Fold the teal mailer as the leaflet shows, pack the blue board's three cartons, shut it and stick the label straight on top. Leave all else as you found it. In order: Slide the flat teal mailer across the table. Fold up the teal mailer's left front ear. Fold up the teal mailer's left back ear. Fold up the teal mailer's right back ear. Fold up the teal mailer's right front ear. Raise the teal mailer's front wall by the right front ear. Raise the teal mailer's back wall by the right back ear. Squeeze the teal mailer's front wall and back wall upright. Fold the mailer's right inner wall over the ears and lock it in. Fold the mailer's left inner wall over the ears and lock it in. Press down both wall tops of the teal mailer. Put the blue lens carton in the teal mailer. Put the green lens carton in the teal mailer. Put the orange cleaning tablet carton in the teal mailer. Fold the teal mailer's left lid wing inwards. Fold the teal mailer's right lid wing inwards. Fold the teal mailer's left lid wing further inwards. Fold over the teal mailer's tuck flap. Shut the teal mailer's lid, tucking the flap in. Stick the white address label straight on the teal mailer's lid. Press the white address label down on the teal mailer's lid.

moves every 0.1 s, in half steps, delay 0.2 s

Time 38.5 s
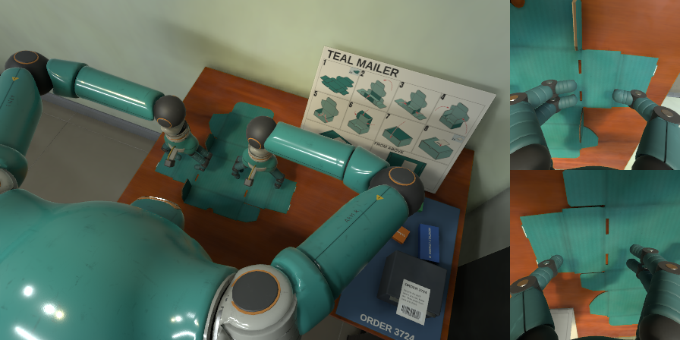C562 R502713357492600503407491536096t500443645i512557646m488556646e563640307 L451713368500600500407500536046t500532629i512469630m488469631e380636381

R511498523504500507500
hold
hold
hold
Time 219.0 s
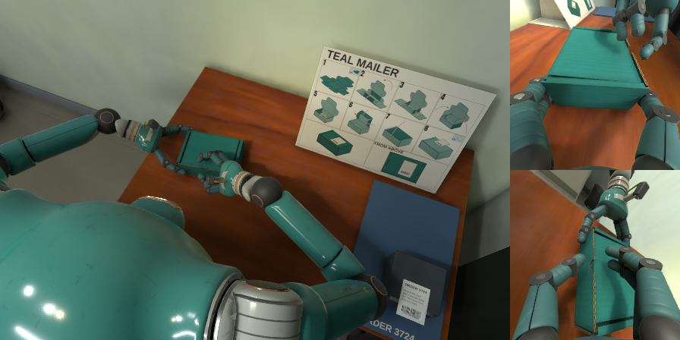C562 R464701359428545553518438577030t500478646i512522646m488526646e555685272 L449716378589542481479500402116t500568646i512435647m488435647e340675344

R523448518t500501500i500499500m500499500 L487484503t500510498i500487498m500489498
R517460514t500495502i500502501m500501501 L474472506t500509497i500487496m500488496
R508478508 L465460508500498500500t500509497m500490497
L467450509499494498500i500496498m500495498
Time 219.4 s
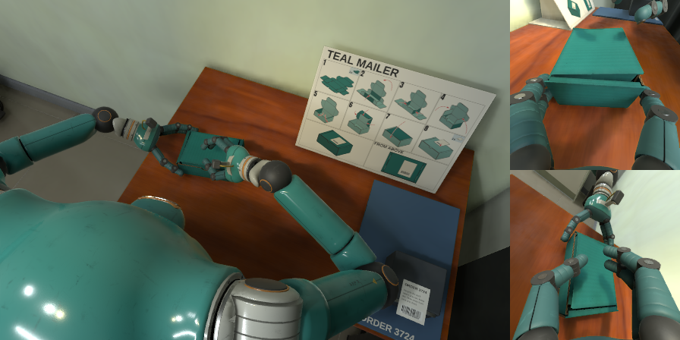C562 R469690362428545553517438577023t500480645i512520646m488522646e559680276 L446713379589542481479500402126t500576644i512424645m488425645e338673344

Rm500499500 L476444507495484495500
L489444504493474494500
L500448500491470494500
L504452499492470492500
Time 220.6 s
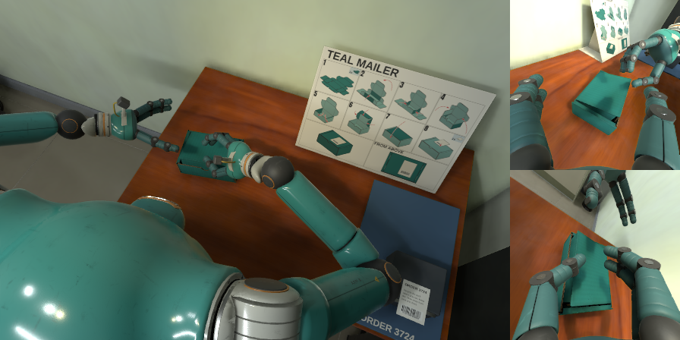C562 R469690363428545553518438577026t500478645i512521646m488521646e559679277 L443685381593532520524488404126t500582642i512420643m488420643e323645344

R488518491
R475534484500502500500 L500500500
R468546478
R472548481500502500500
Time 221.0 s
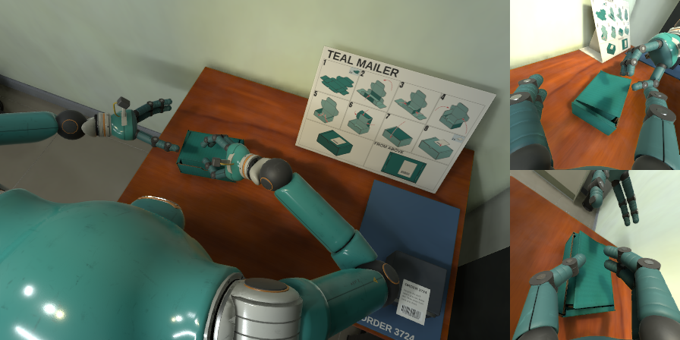C562 R467693361428545553518439577026t500478645i512521646m488521646e557682275 L443685381593532520525488404126t500582642i512420643m488420643e323645344

R480546487
R491540494
R497536497
R500534498
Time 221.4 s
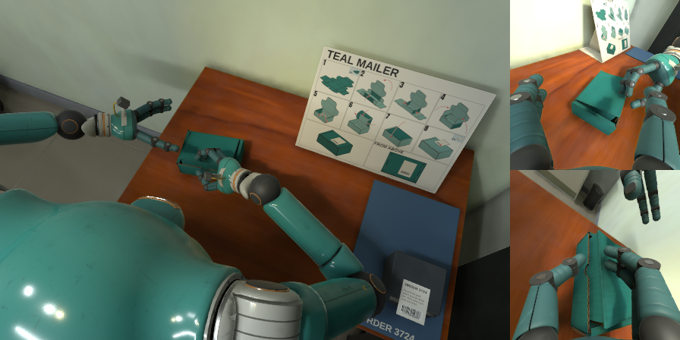C562 R462702358429545554519438576026t500478645i512521646m488521646e553687271 L443685381593532520524488404126t500582642i512420643m488420643e323645344

R500526500
R500520500
R500516500
R500520498m500497500
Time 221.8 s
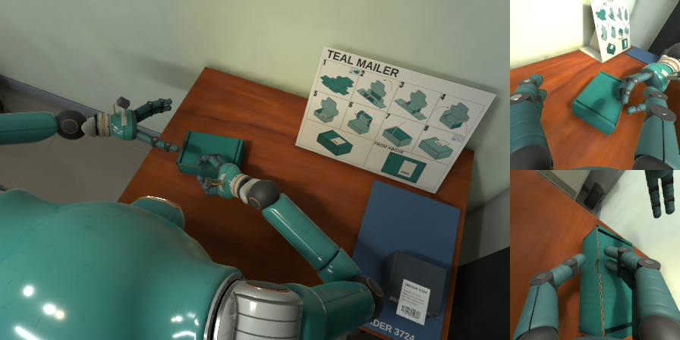C562 R462707358429545554519438576027t500478645i512521646m488523647e552688270 L443685381593532520524488404126t500582642i512420643m488420643e323645344

R502518500
R502514500m500491499
Rm500488498
Rm500486498
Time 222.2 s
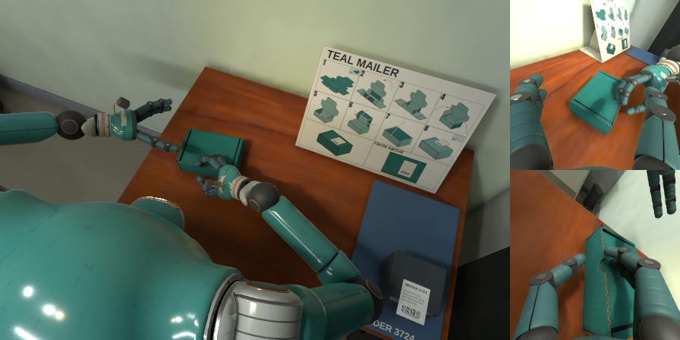C562 R462709358428544555519437575030t500478645i512521646m488530648e552689269 L443685381593532520524488404126t500582642i512420643m488420643e323645344

Rm500484497
R502506500m500483497
R502498500m500481496
R502490500m500481495
R500486498m500482495
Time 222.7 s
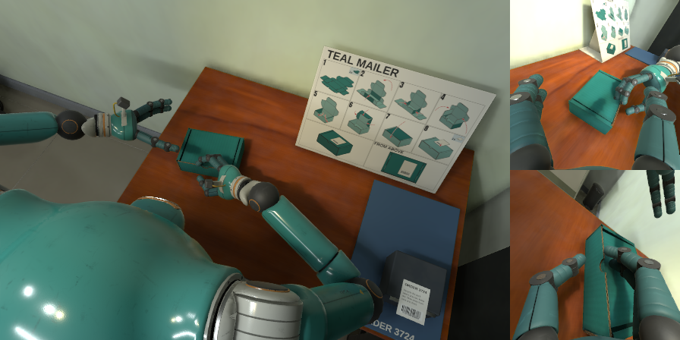C562 R462708358429544554519437576028t500478645i512521646m488526648e552688269 L443685381593532520524488404126t500582642i512420643m488420643e323645344

R500478500
R501470502
R501466502m500504501
R500468502m500510503
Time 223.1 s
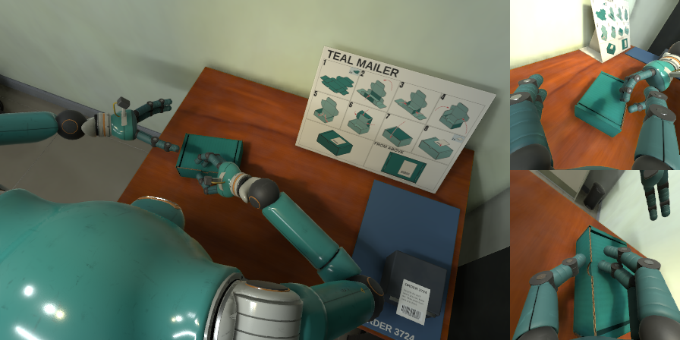C562 R462703358429545554519438577020t500478645i512521646m488509643e553688271 L443685381593532520524488404126t500582642i512420643m488420643e323645344

R500480502m500511503
hold
Rm500504501
hold
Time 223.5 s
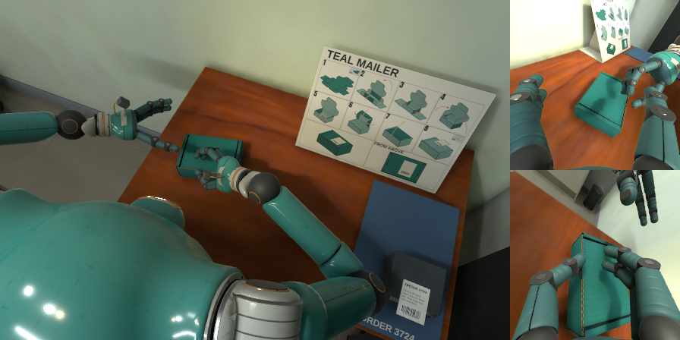C562 R462699359429545554519438577025t500478645i512521646m488519646e553687272 L443685381593532520524488404126t500582642i512420643m488420643e323645344

B499500499
B494499490
B484498473
B474498455
B466497444
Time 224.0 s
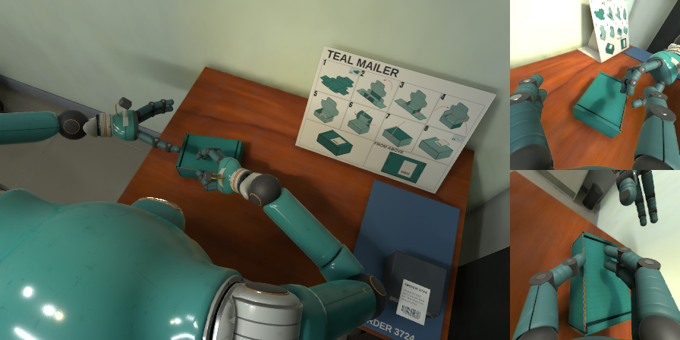C562 R465699356431545556521439576026t500478645i512521646m488521647e553687265 L447686378593532516521488403126t500582642i512420643m488420643e325645345

B463497440
B465497443
B472498452
B482498469
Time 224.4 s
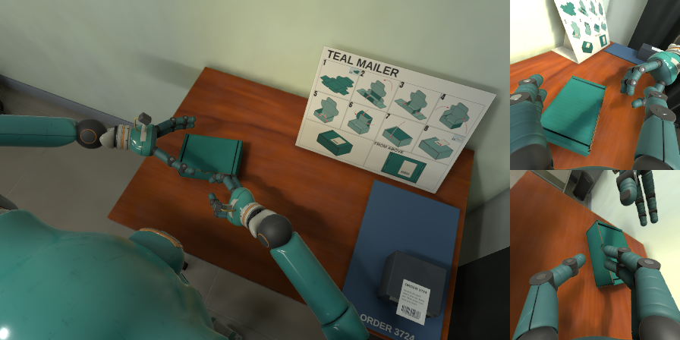C562 R475699335441545567534438571026t500478645i512521646m488521647e546687232 L461685360595532500504488401126t500582642i512420643m488420643e335645350

B493499487
hold
hold
hold
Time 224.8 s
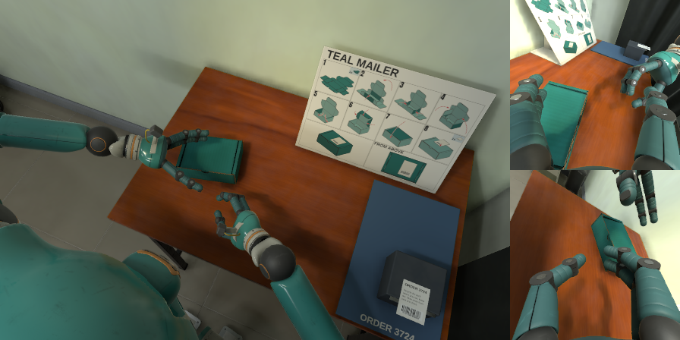C562 R478699328445545571538438569026t500478645i512521646m488521647e543687221 L465685354595532495498488401126t500582642i512420643m488420643e339644351

hold
hold
hold
R504500499
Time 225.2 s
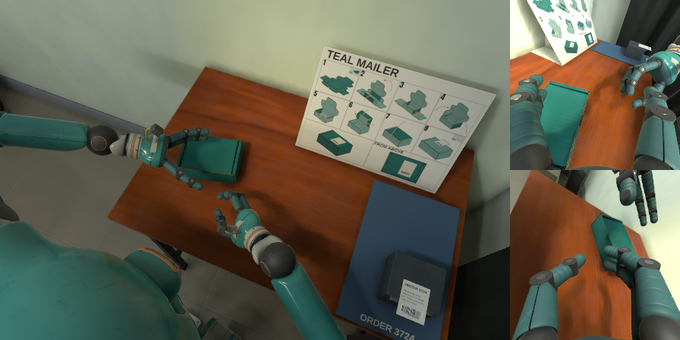C562 R478699328445545570538438569026t500478645i512521646m488521647e543687221 L465685355595532495499488401126t500582642i512420643m488420643e339645351

R524492483503502497500
R546484468506504493500
R568480454508504492500
R578476446510504492500
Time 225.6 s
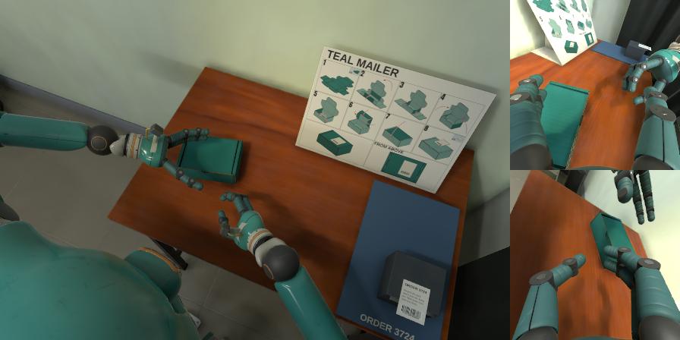C562 R483697325447545572537436567026t500478645i512521646m488521647e546684216 L465685355595532495499488401126t500582642i512420643m488420643e339645351

R583474443510506490500
R583476443510506490500
R583476443510506490500
R581478443509506490500
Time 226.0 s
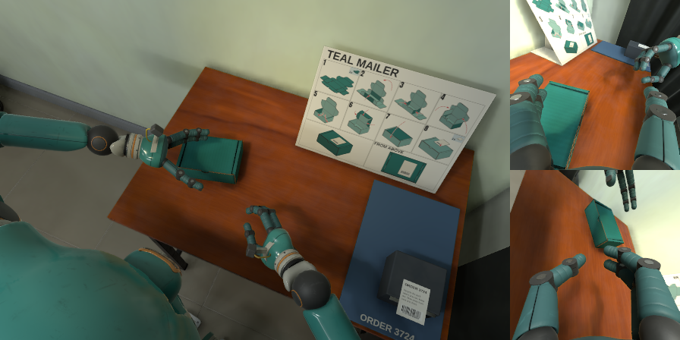C562 R501692314453543577535429561026t500478645i512521646m488521647e554668198 L465685355595532495498488401126t500582642i512420643m488420643e339645351

R577480444509504490500
R574486447510504490500e498414436
R576490446510506490500e467472423
R576492439510506490500e440518412
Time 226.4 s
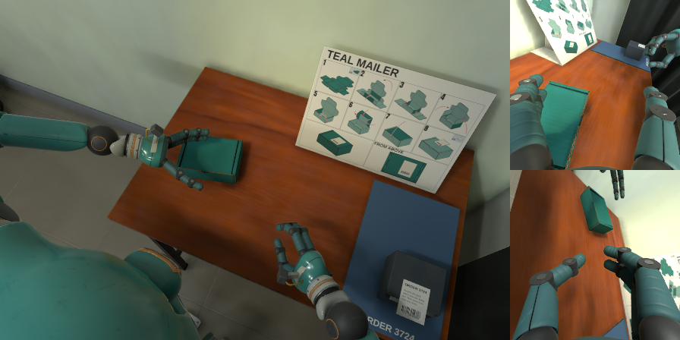C562 R518688302460541582532422554026t500478645i512521646m488521647e558646183 L465685355595532495498488401126t500582642i512420643m488420643e339645351

R576492436510504490500
R581492434510504490500
R581494434511506488500
R580494436511506488500
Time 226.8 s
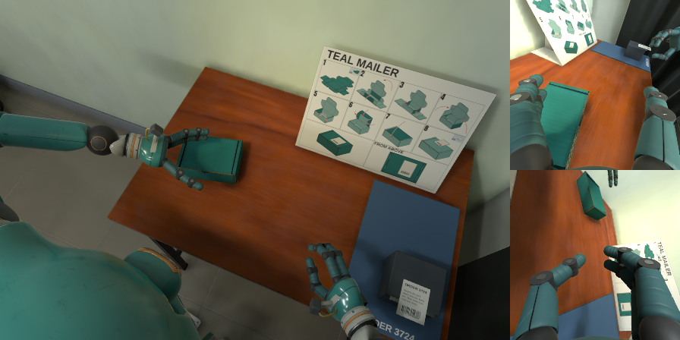C562 R535686289466537586528416547026t500478645i512521646m488521647e544652165 L465685355595532495499488401126t500582642i512420643m488420643e339645351

R580496436511506488500e446530467
R580496436511506488500e456526478
R580496438510506490500e464526486
R582496437510506490500e473526494
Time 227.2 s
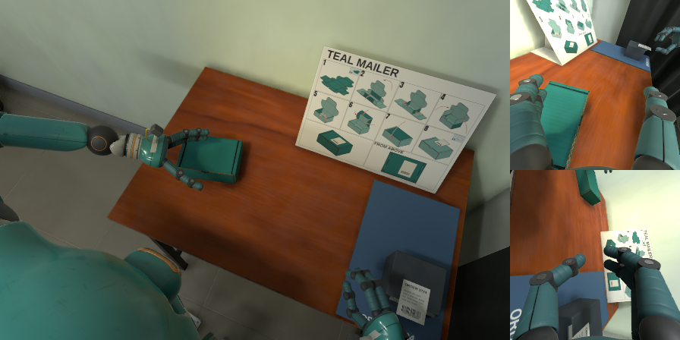C562 R553685275473533591522411539026t500478645i512521646m488521647e532659157 L465685355595532495498488401126t500582642i512420643m488420643e339645351

R582494437510506490500e482520498
R580494436509506488500e491516504
R582496439509506488500e498516508
R581496441510506490500e505514513
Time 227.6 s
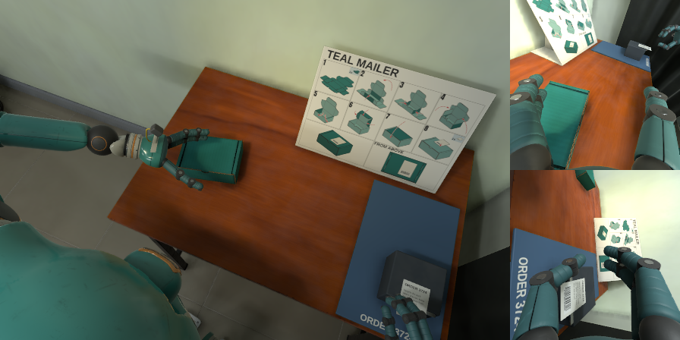C562 R571684261479528594517406531026t500478645i512521646m488521647e528663157 L465685355595532495499488401126t500582642i512420643m488420643e339645351

R572498445508506492500e509512514
R560494454506504491500e511506513
R537500472503502495500e510502509
R515498489502502499500
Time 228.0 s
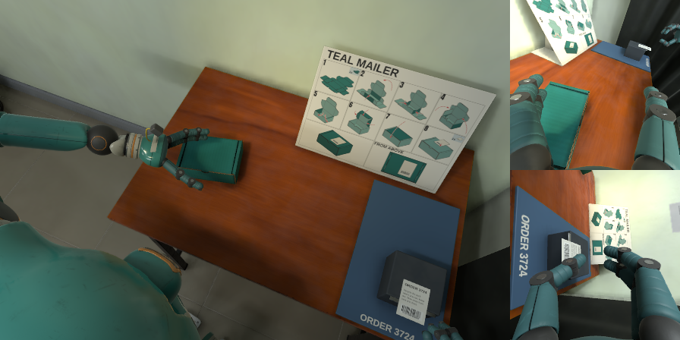C562 R587683250485523596511404525026t500478645i512521646m488521647e529666159 L465685355595532495499488401126t500582642i512420643m488420643e339645351

hold
hold
hold
hold
